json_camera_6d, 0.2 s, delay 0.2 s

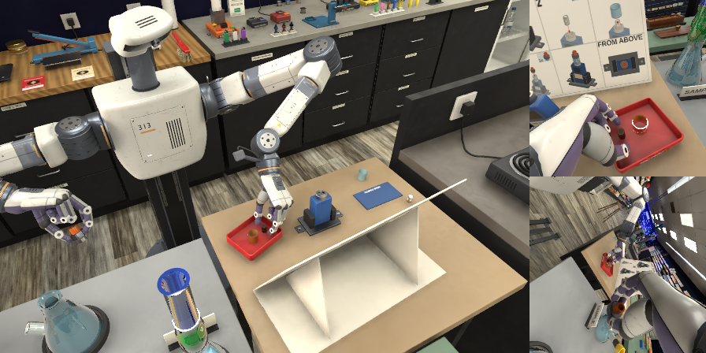R -405 119 771, 44 84 32, 81 -53 25, 23, tips 15 28 124, 23 66 125, 6 67 125, -10 43 56, -22 42 51. L 0 132 964, -30 89 35, -66 -46 60, 20, tips 15 -22 124, 15 -71 125, 7 -43 72, -10 -41 62, -22 -40 56. Base. Camera 743, -4 -77 -64
{"right": {"position": [-0.405, 0.119, 0.771], "rotation": [-0.382, -0.150, 0.912, 0.810, -0.529, 0.253], "gripper": 0.023, "thumb": [0.015, 0.028, 0.124], "index": [0.023, 0.066, 0.125], "middle": [0.006, 0.067, 0.125], "ring": [-0.010, 0.043, 0.056], "little": [-0.022, 0.042, 0.051]}, "left": {"position": [0.000, 0.132, 0.964], "rotation": [-0.688, 0.048, -0.724, -0.659, -0.457, 0.597], "gripper": 0.020, "thumb": [0.015, -0.022, 0.124], "index": [0.015, -0.071, 0.125], "middle": [0.007, -0.043, 0.072], "ring": [-0.010, -0.041, 0.062], "little": [-0.022, -0.040, 0.056]}, "base": [0.000, 0.000, 0.000]}

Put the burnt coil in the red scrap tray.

{"right": {"position": [-0.405, 0.119, 0.771], "rotation": [-0.382, -0.150, 0.912, 0.810, -0.529, 0.253], "gripper": 0.008, "thumb": [0.016, 0.038, 0.121], "index": [0.022, 0.062, 0.124], "middle": [0.006, 0.060, 0.123], "ring": [-0.010, 0.043, 0.056], "little": [-0.022, 0.042, 0.051]}, "left": {"position": [0.000, 0.109, 0.947], "rotation": [-0.688, 0.048, -0.724, -0.659, -0.457, 0.597], "gripper": 0.020, "thumb": [0.015, -0.022, 0.124], "index": [0.015, -0.072, 0.125], "middle": [0.007, -0.044, 0.073], "ring": [-0.010, -0.041, 0.066], "little": [-0.022, -0.040, 0.059]}, "base": [0.000, 0.000, 0.000]}
